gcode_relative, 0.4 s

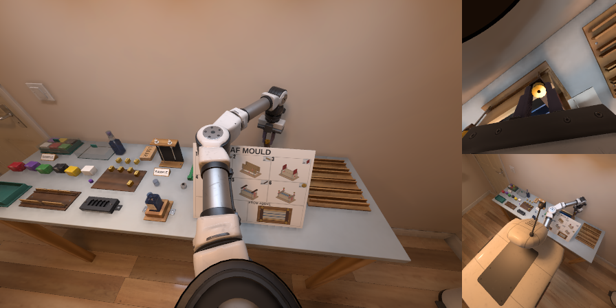R 889 -110 993, -1 1 -100, -39 -92 0, 26. Base. Camera 252 8 1487, 73 7 -68, 10 -100 0

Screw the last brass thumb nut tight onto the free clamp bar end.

G91 G1 X-0.1 Y0.9 Z-0.1 A0.1 B-0.1 C-1.4 S35.7
